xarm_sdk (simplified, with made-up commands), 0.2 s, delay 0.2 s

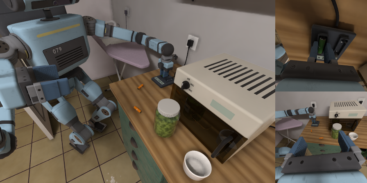R 591 -350 342, 36 91 -18, 93 -35 9, 94. L 688 270 39, 0 0 -100, 84 -54 0, 21. Camera 896 -491 525, -37 67 -64, 88 48 -1
right.set_servo_cartesian([590.6, -350.1, 341.8, 154.8, -78.3, 94.2])
right.set_gripper_position(850)
left.set_servo_cartesian([687.6, 270.2, 38.9, 180.0, 0.0, 57.1])
left.set_gripper_position(192)

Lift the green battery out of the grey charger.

right.set_servo_cartesian([591.9, -349.6, 341.5, 155.1, -78.3, 93.8])
left.set_servo_cartesian([687.6, 270.2, 36.9, 179.9, 0.0, 57.4])
left.set_gripper_position(32)
